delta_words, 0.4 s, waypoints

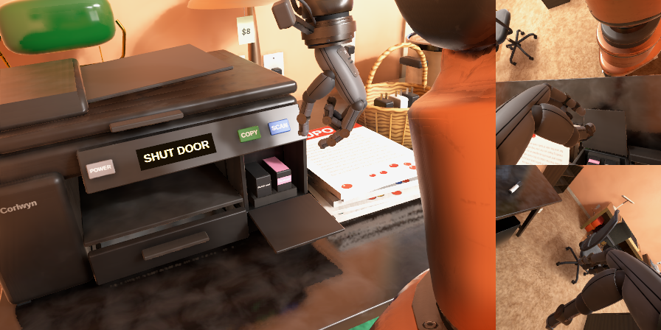R 536 93 252, 0 100 0, 92 0 38, 81, tips 13 -10 103, 18 89 104, 3 90 105, -11 90 102. L 71 213 500, -50 86 8, -80 -49 34, 8, tips 13 -24 103, 14 -53 104, 5 -36 61, -8 -34 55. Camera 424, -4 45 89, 100 8 0

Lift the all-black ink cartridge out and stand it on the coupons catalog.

R right 0 L left 15 down 25 near 5 tipnear 3 cw 22 tipleft 15 open 10t499506501i499493501m500500501r500500501
